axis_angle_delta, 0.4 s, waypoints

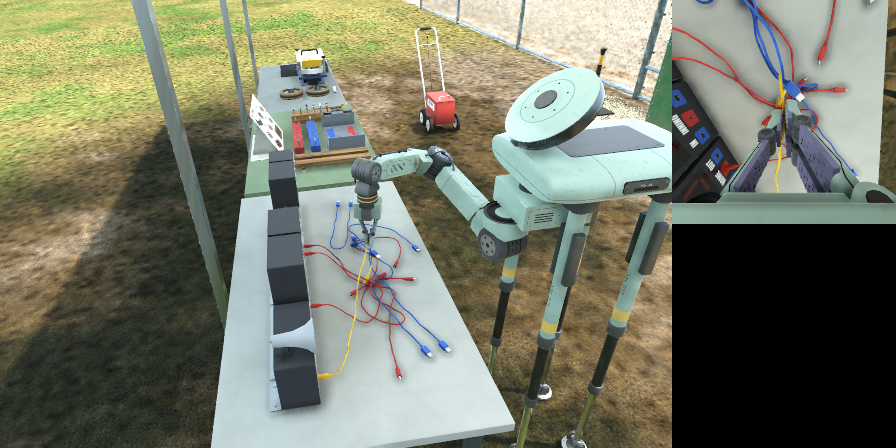R 624 -108 983, 0 0 -100, -96 29 0, 2. Base. Camera 821 1087 1808, -7 -85 -53, -99 12 -7

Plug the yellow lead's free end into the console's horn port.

position: -0.3 1.0 4.9; rotation: -0.10 0.68 -0.73 0.1; gripper: 0.0
base: 0.0 0.0 0.0
